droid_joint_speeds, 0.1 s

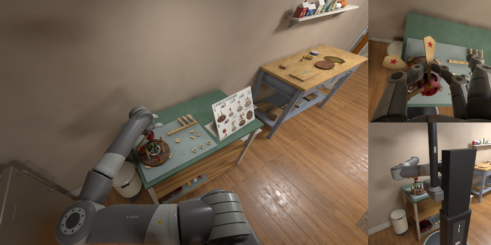R joints -76 94 -95 117 88 85 8, 659 140 252, 53 -1 -85, 21 -97 14, 4, tips 0 -15 175, 30 95 176, 0 12 178, -30 95 176. Torso joints 845. Base. Camera 15 129 954, 64 -24 -73, -35 -94 0

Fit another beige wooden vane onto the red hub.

[0.11, -0.21, 0.10, 0.07, 0.10, 0.23, -1.04, 1.00, 0.000, 0.000, 0.000, 0.000, 0.000, 0.000, 0.000, 0.000, 0.000, 0.000, 0.000, 0.000, -0.012, 0.000, 0.000, 0.00]
